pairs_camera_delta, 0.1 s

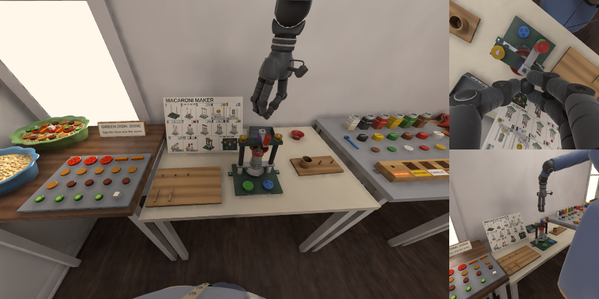R 147 -132 518, -4 76 65, -84 33 -43, 6, tips 0 -15 175, 15 13 177, -15 14 177. Head 8 42. Camera 587, 0 -74 -67

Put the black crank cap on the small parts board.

position x=-13 y=-1 z=-1 rotation rx=+0.0 ry=+0.7 rz=+0.7 grip=-6 thumb thumb_x=+0 thumb_y=+28 thumb_z=-15 index index_x=+0 index_y=-24 index_z=-12 middle middle_x=+0 middle_y=-25 middle_z=-12
